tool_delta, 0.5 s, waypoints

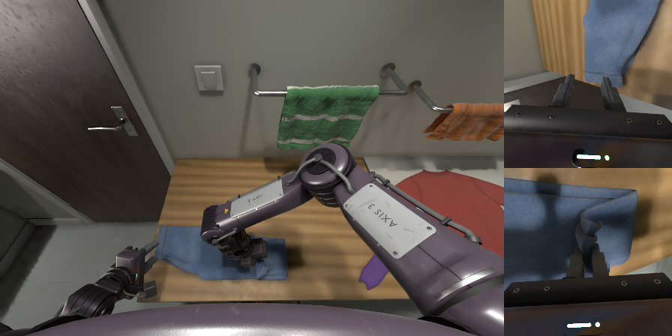R 25 735 188, 38 92 0, 92 -38 0, 10. L -292 638 178, 13 71 70, -12 71 -70, 40. Base. Head 0 52. Camera 1554, 0 79 61, 100 0 0

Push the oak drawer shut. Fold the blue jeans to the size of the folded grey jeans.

R500484490519501500538 L500500500 B500500500 E500500
